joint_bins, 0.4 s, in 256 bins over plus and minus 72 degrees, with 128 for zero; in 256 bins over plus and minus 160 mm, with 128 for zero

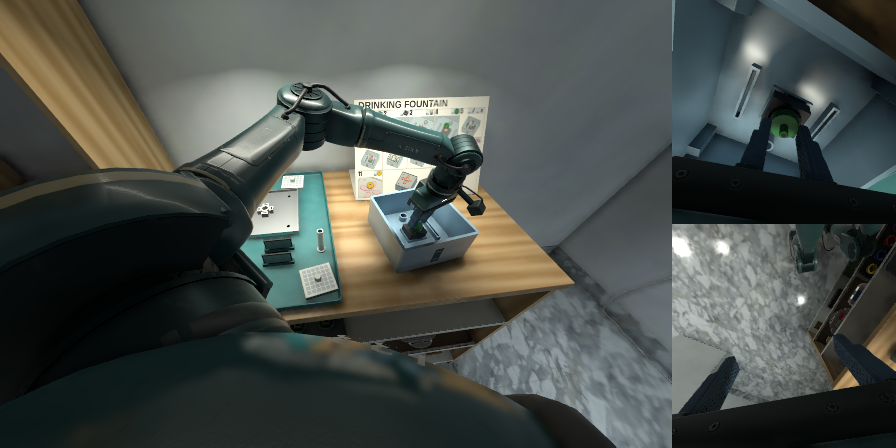R joints -4 118 35 124 -50 96 -134, 295 -294 321, 0 0 -100, 0 100 0, 110. L joints 94 29 -107 79 -92 82 -55, 544 187 63, 4 17 -98, -96 28 1, 30. Torso joints 352. Base. Head 43 46. Camera 88 56 482, 51 48 -71, 69 -73 0

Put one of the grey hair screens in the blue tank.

128 128 128 128 128 128 128 255 133 130 130 131 131 133 128 69 128 128 128 128 128 128
